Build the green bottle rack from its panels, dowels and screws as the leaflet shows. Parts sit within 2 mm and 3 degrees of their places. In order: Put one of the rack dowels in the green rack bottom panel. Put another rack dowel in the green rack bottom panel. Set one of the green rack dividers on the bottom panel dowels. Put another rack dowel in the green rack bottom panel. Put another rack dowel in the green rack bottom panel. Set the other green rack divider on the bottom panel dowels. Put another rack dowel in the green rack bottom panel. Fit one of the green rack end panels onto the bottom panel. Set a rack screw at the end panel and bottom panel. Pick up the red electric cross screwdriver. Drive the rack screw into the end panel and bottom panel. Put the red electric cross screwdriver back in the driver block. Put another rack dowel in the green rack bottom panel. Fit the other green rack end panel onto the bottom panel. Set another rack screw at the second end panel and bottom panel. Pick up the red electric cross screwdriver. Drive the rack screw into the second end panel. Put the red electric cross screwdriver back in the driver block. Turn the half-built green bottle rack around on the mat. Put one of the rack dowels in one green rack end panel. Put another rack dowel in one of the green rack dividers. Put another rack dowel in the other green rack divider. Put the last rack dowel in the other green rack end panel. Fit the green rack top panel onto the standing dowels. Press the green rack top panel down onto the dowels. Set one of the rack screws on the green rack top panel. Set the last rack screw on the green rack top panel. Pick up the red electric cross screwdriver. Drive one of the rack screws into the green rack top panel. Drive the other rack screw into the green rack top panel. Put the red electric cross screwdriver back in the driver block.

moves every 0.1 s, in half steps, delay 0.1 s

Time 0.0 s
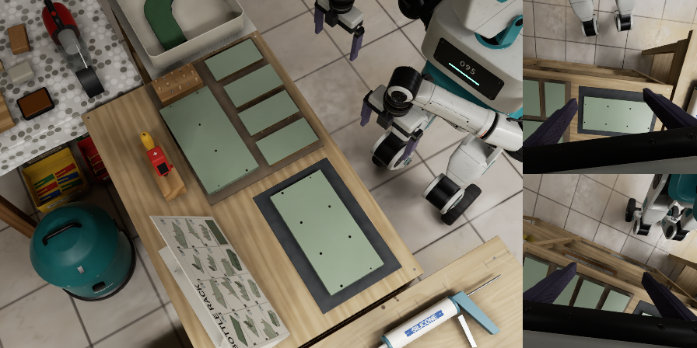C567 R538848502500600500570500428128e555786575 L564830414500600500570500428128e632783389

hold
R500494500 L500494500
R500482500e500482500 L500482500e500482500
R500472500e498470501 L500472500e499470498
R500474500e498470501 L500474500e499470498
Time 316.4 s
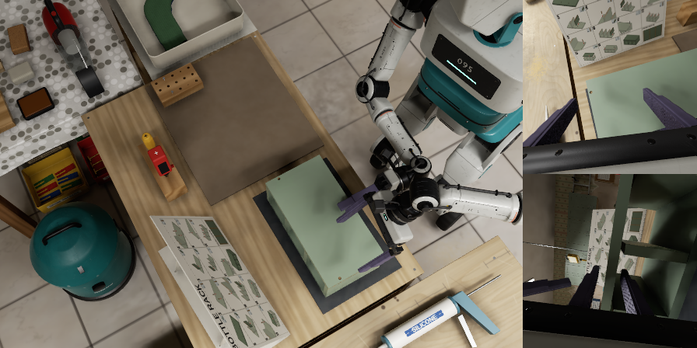C567 R535874381411498454498600499042e567879482 L540852349446582481466500594128e650805357

R545498524
R564484533
R569462536502500501500e514508504
R535428527513494502500
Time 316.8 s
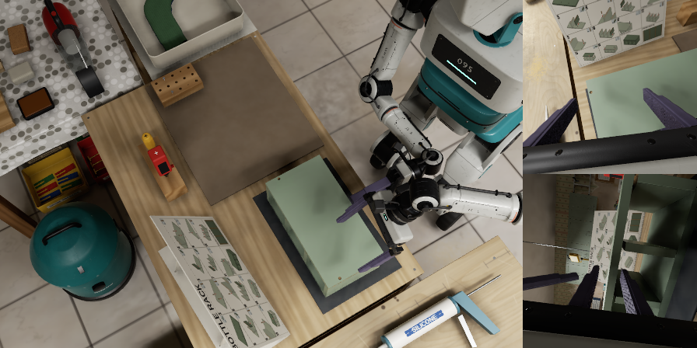C567 R546871386412498453498600499042e570881484 L540852349446582481466500594128e650805357

R489410518530484502494
R447438520557470502500
R429478527576458504479e389462556
R426504532583454507500e383446562
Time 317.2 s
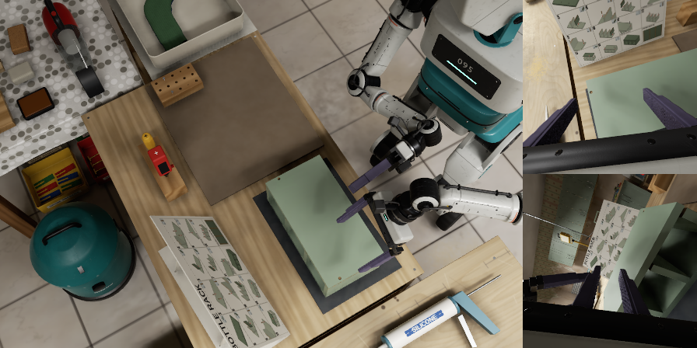C567 R542858391421515441495595530025e561879487 L540852349446582481466500594128e651805357

R431518535584452508487 L500502500
R432526537585452506500 L507512494499496498500
R429530542589452505494 L512526486501492498460
R426530547589450505500 L520542475503488497460
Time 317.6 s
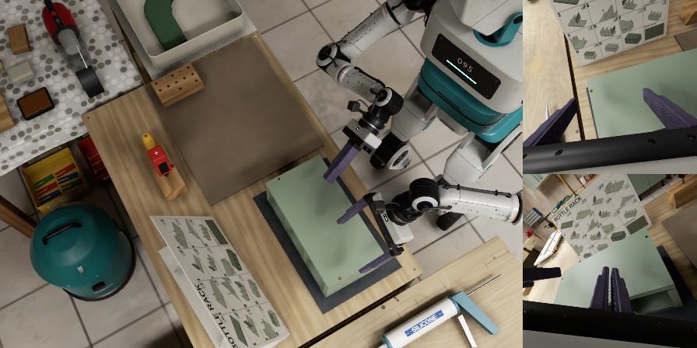C567 R525861399442551437470558575000e537865500 L541854349447582479464500593128e651805357

R429526550587452503500 L524554470503484495460
R440520545573458501500 L525554472501484496500
R454518535559468501500 L522548475501486496460
R473522521534482500500 L512540484501492498460
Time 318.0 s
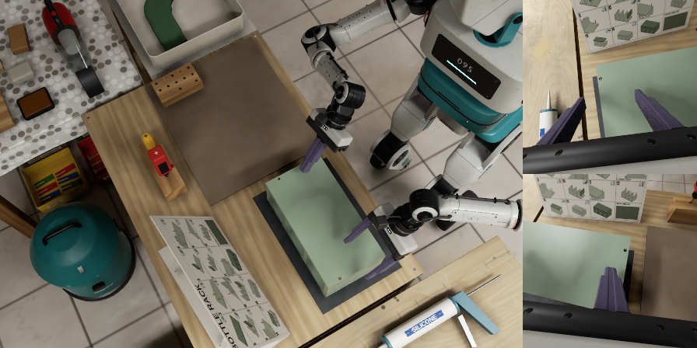C567 R511866409457581461442509581000e525846502 L546865343452584475454500589088e653809355

R492528507513492500500 L502534493501498498460
R498532501 L500530500499500498460
R499528498 L498526501500500500460
R499522498 L503522495499498498460
